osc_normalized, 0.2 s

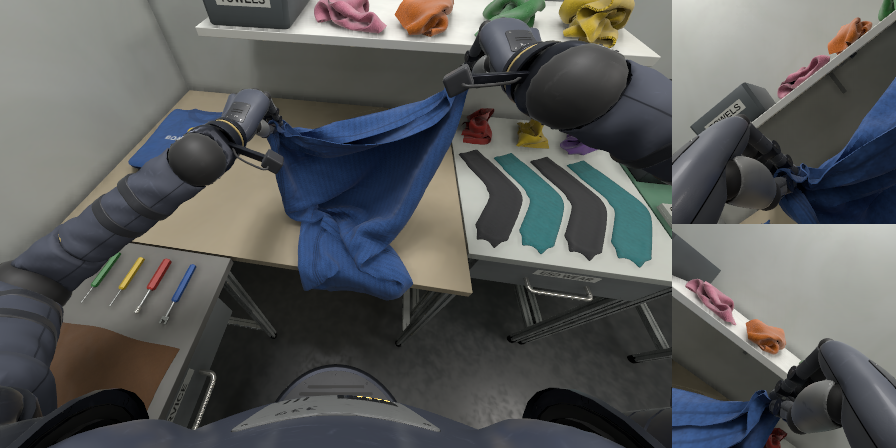R 583 -222 384, 64 -2 -77, 77 -2 64, 0, tips 15 39 125, 21 49 125, 3 45 125, -13 47 121, -28 49 110. L 611 126 276, 66 -18 -73, -70 20 -68, 0, tips 14 -41 124, 21 -51 126, 2 -47 126, -12 -47 122, -27 -87 110. Base. Head 0 54. Camera 123 0 596, 58 0 -81, 0 -100 0

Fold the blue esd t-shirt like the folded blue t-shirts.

[0.066, -0.170, -0.128, 0.017, 0.050, -0.096, 1.00, 0.000, 0.000, 0.000, 0.000, 0.000, 0.000, 0.000, 0.000, 0.000, 0.000, 0.000, 0.000, 0.000, 0.000, 0.000, 0.141, 0.002, 0.055, 0.010, 0.061, -0.005, 1.00, 0.000, 0.000, 0.000, 0.000, 0.000, 0.000, 0.000, 0.000, 0.000, 0.000, 0.000, 0.000, 0.000, 0.000, 0.000, 0.000, 0.000, 0.000, 0.000, 0.000]
